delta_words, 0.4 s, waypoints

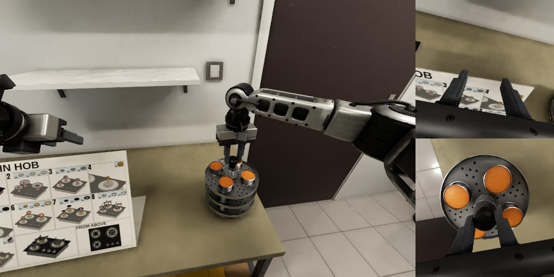R 84 326 399, 0 100 0, -98 0 -19, 32. L -365 212 330, -10 71 70, 99 1 14, 53. Base. Camera 540, 0 53 85, 100 0 0

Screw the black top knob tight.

R down 1 cw 51 close 32 L right 0 tipaway 0 B500500500
